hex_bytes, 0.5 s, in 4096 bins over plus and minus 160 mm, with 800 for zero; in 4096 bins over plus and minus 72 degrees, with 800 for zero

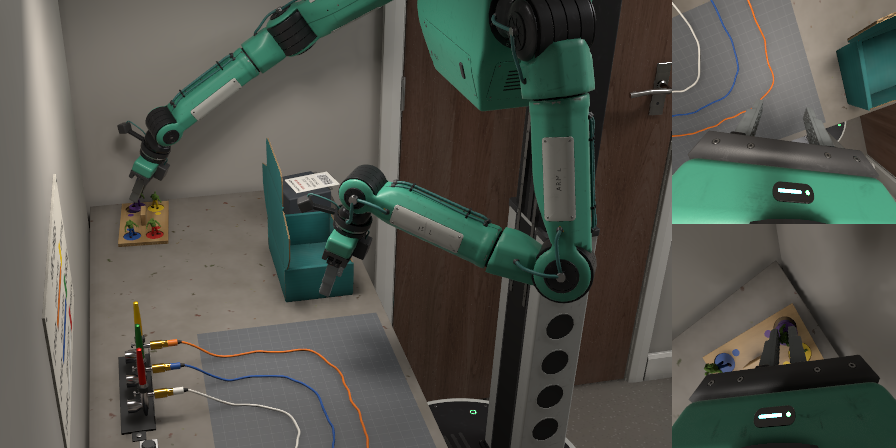R -475 1095 2073, -41 91 9, 22 0 98, 14. L -1 986 1531, -26 96 9, 31 0 95, 60. Base. Camera 1966, 0 49 87, 100 -1 0

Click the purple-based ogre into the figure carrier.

8047E67F3800800800FFF800800800800800800735800800800
